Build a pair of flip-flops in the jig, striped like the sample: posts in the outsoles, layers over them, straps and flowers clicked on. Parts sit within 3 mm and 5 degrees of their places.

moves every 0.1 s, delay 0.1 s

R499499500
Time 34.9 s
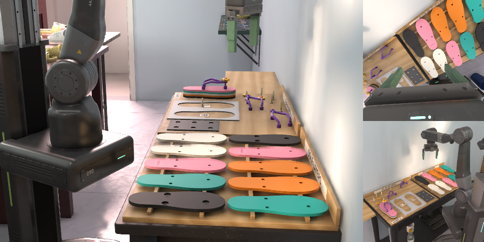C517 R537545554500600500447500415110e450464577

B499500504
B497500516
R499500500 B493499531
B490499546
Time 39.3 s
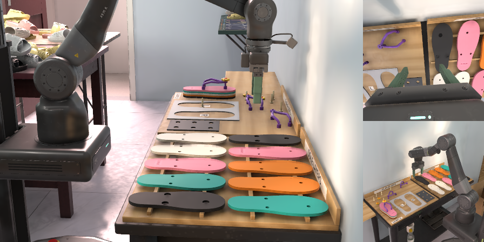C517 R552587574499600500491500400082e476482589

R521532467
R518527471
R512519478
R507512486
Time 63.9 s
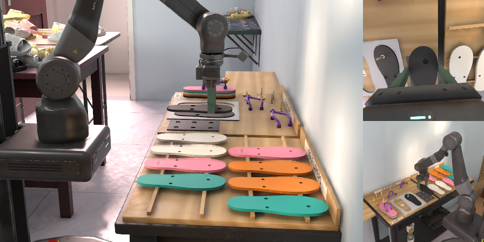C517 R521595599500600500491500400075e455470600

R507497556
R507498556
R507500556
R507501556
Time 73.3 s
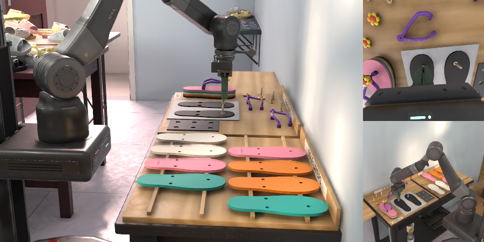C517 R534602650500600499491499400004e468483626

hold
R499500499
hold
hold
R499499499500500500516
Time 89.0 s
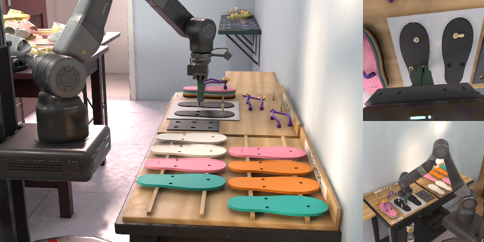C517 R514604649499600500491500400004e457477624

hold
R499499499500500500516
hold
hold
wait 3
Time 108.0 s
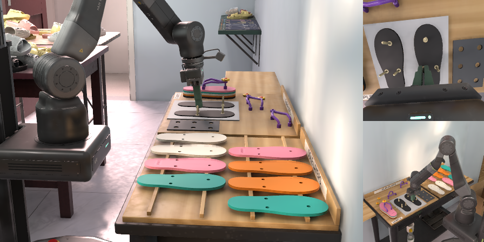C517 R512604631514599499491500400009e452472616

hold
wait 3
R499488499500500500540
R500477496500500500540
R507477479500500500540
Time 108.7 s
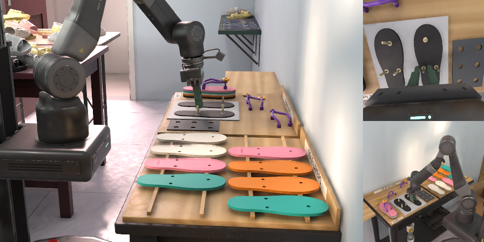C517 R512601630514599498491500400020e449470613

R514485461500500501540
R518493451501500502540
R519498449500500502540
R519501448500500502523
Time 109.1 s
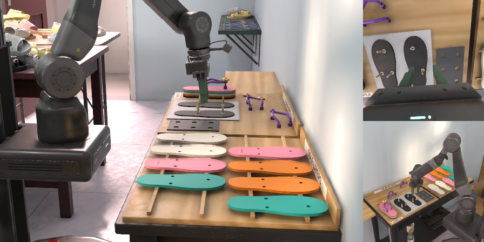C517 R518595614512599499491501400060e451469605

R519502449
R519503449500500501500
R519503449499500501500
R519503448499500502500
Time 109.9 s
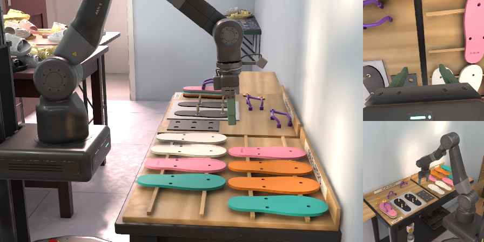C517 R535598570506600500491501400082e468476587

R518503450499501501500
R519504450500500502500
R519503449
R519503449499500501500
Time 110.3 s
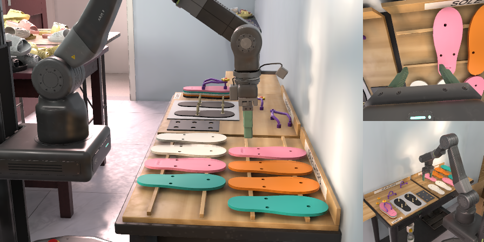C517 R544600549504600500491501400082e477483576

R518503450499500501500
R519503450500500502500
R518503451
R517503455500500501500
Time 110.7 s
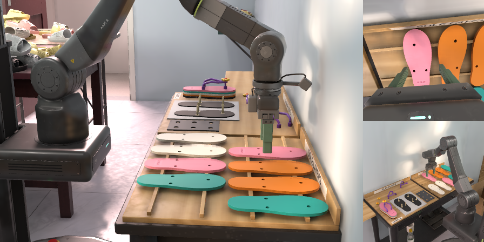C517 R552601527501600500491500400082e485493564

R514502461499500501500
R510502472
R506502483
R503500492
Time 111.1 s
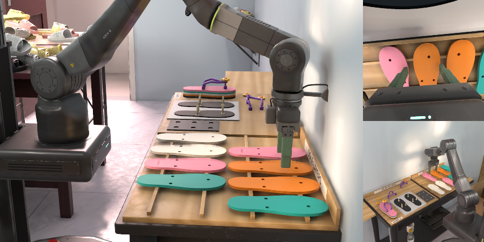C517 R558603512500600500491500400082e490501557

R501499498500500500500
R499499501
hold
hold
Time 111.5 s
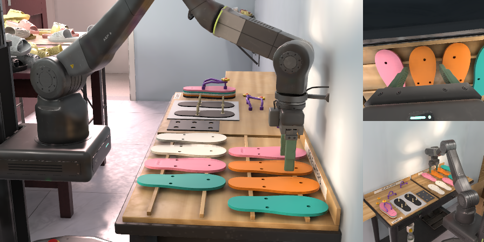C517 R558603510500600500491500400082e490501557

hold
R499499502
R499498502
R499498502
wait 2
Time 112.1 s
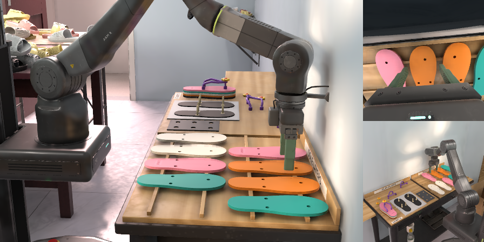C517 R558603511500600500491500400082e490501557

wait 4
R499504501
R499509501
R499510501
R499507501
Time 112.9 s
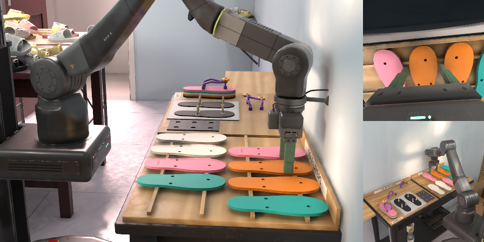C517 R558606511500600500491500400082e491502557

R499503501
hold
R499499501500500500489
hold
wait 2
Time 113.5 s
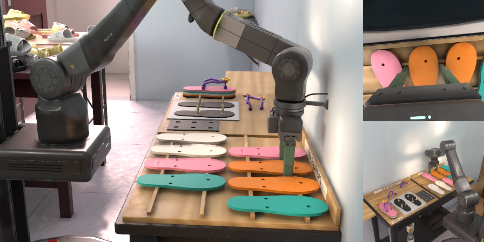C517 R558607511500600500491500400082e491502557

hold
hold
hold
R500499501500500500494
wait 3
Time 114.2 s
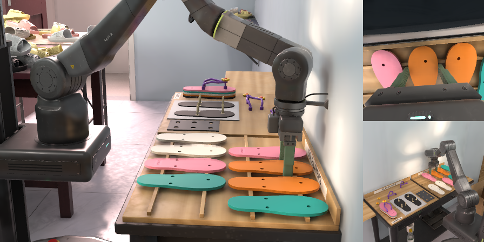C517 R558607511500600500491500400075e491502557

R499492500
R499485500
R499480501
R499481502
R498484509
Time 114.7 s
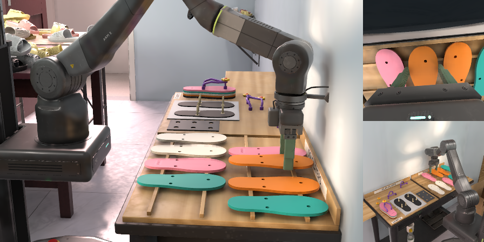C517 R558601511500600500491500400075e489500557

R496488517
R492490531
R490491543
R489493551
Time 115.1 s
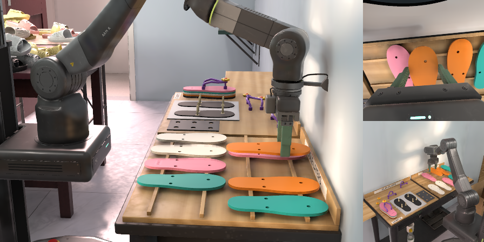C517 R556596521500600500491500400075e485493564

R488495554
R487497555
R487498554
R488498554
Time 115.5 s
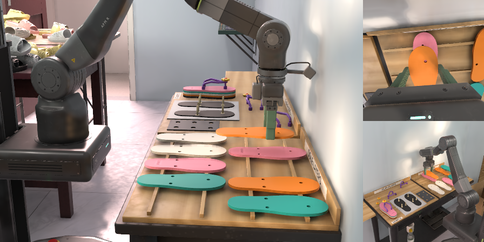C517 R551595543500600500491500400075e479485576

R488498554
R487499554
R487500554
R488499554
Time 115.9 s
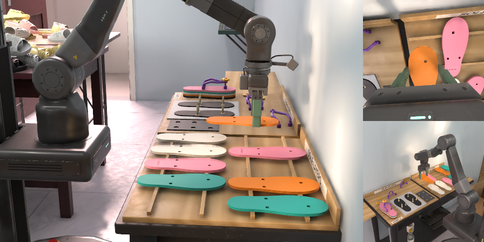C517 R546594566500600500491500400075e474480588

R488499554
R487499554
R487499554
R488499554
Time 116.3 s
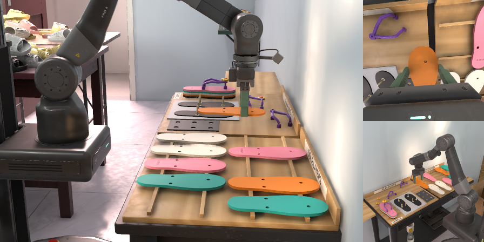C517 R541594590500600500491500400075e469477598

R488500553
R488500553
R487500553
R487500553
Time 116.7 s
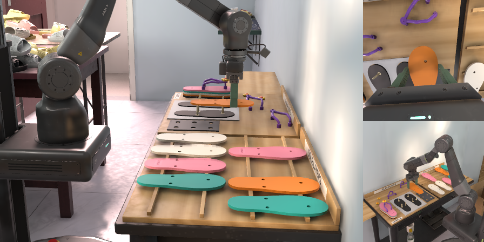C517 R536595613500600500491500400075e465476608

R488500553501501500500
R488501554
R487502553
R488503548
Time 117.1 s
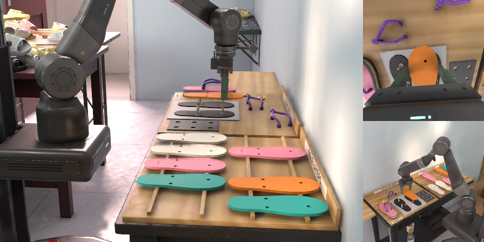C517 R531595636500600500490500401075e462477618

R490504541
R493505528
R496505516
R498503507
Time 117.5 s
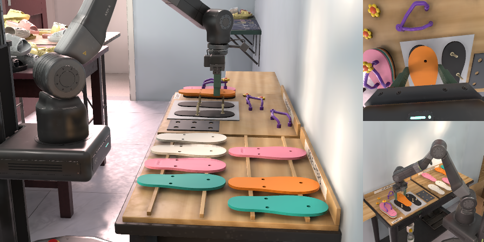C517 R527597651500600500490500400075e462479625

hold
hold
hold
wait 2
R499499497
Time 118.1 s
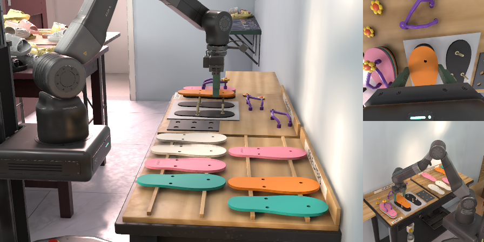C517 R527598653500600500490500401075e462480625

hold
hold
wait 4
R499501499
R500504500
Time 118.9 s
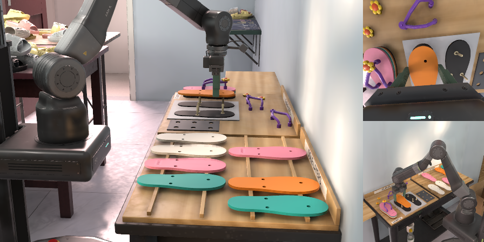C517 R527598652500600500490500400075e462480625

R500506500
R499507499
R499510499
R499513499
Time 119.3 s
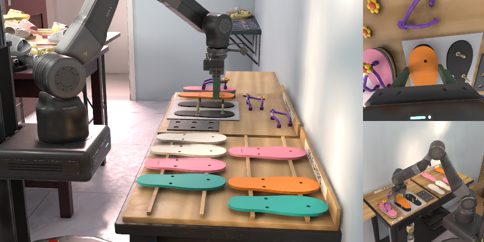C517 R527601652500600500490500400075e464481626

R499514499
R499512499
R499506499
hold
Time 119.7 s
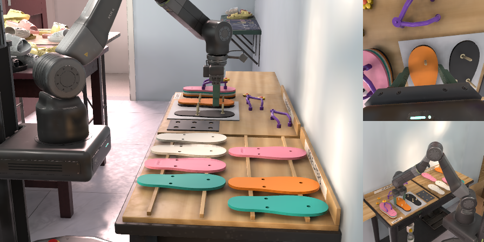C517 R527607652499600500490500400075e466483628

R499499499
hold
R499499499500500500510
hold
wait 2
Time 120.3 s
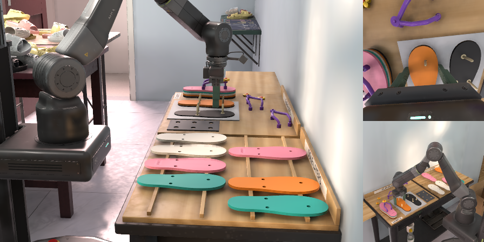C517 R527607652499600500490500400076e466483628

hold
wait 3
R500488498500500500497
R501476493
R503471477
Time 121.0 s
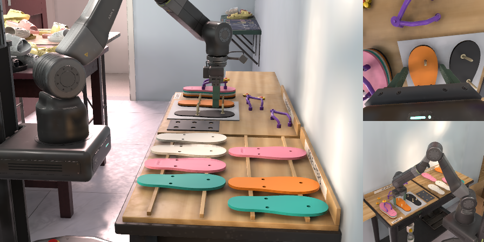C517 R527604652499600500490500400085e464481626

R505474461
R507482450
R509490446500500499500
R509496444
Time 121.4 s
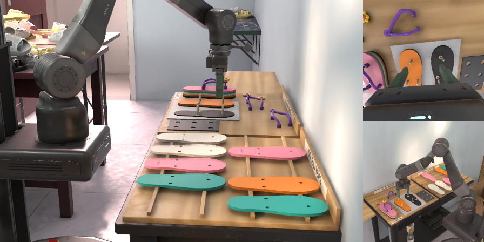C517 R530595635500600501490501401082e462476615

R509498444
R509500445
R508502445
R508503445499500499500
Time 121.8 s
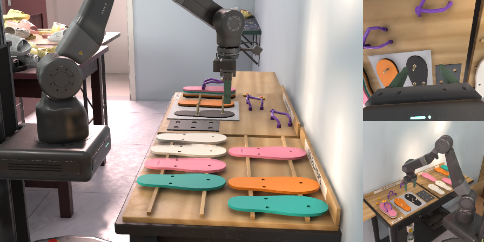C517 R534594611500600501490501400082e465475604

R509503444
R509503444
R508503445
R508502446
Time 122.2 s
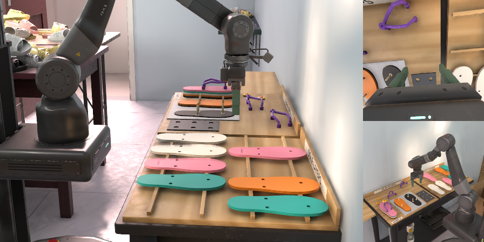C517 R538596587501600501490501400082e469477594

R509502445499500499500
R509503445
R509503445
R509503445
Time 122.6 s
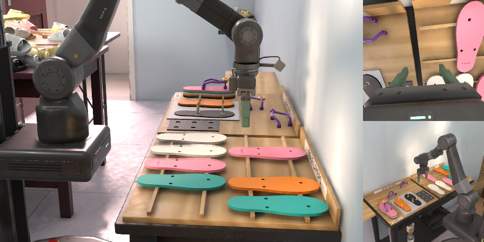C517 R542597564501600500490500400082e474480583

R508502445
R508502446499500499500
R509502446
R509503445
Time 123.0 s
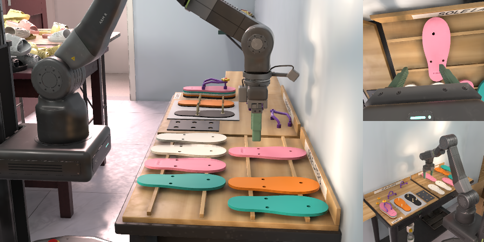C517 R546599540502600500490500400082e479485572

R509503445
R508503446
R509502446
R509502446499500499500
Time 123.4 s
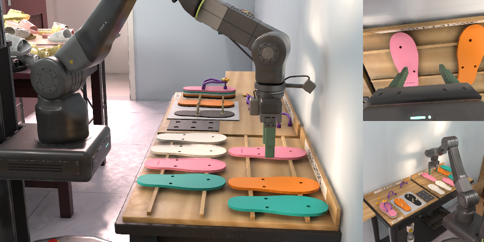C517 R551600517502600500490500400082e484494559

R508502446
R507502451
R507502457500500499500
R505502470
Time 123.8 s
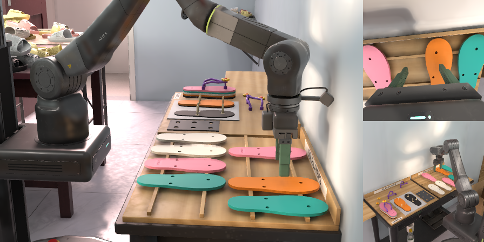C517 R554602495503600500490500400082e488504547

R503501481
R501500492
hold
hold
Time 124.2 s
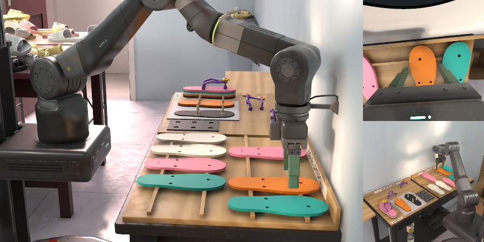C517 R556603487503600500490500400082e489508544

hold
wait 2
R500499502
R500499503
hold
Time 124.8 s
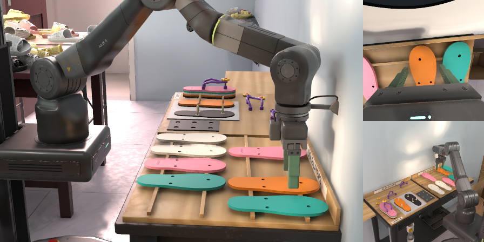C517 R556603488503600500490500400082e489508544

hold
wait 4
R499504500
R499509500
R499510501500499500500
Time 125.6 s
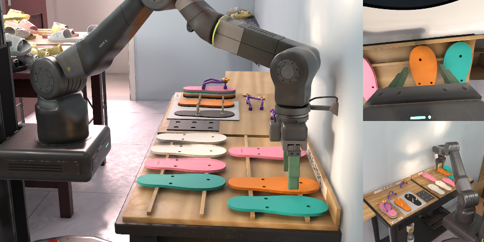C517 R556605487503600500490500400082e490509544

R499507501
hold
hold
R500499501499500500489
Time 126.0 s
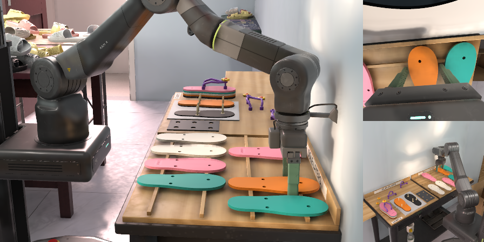C517 R556607487503600500491500400082e490509544

hold
hold
hold
hold
